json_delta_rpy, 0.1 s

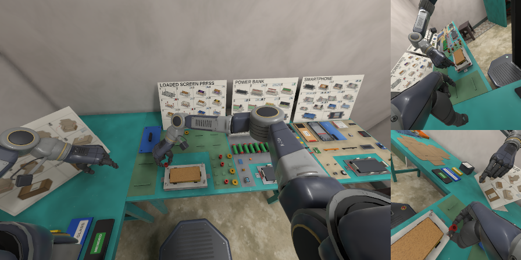R 405 113 90, -17 -5 -98, -31 95 1, 5, tips 16 32 124, 16 59 125, 6 45 63, -10 43 56, -22 41 51. L 364 341 169, 0 -1 -100, -17 99 -1, 51, tips 15 -2 124, 15 -92 126, 6 -44 74, -10 -40 66, -21 -39 59. Base. Camera 111 -4 666, 65 -6 -76, -8 -100 0

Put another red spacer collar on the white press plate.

{"right": {"position": {"x": 1.0, "y": 0.2, "z": -7.0}, "grip": 0.00}}
